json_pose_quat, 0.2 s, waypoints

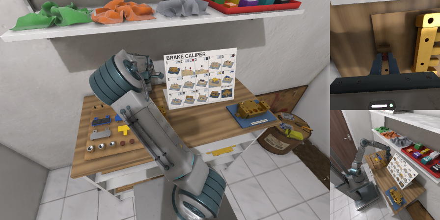R 600 75 49, 1 0 -100, -100 3 -1, 14. Base. Head -15 49. Camera -1 130 610, 64 -17 -75, -26 -96 0
{"arm": {"position": [0.600, 0.075, 0.049], "rotation": [0.003, -0.697, 0.717, -0.002], "gripper": 0.014}, "base": [0.000, 0.000, 0.000], "head": [-0.266, 0.848]}

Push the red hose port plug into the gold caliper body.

{"arm": {"position": [0.598, 0.074, 0.057], "gripper": 0.000}, "head": [-0.263, 0.848]}
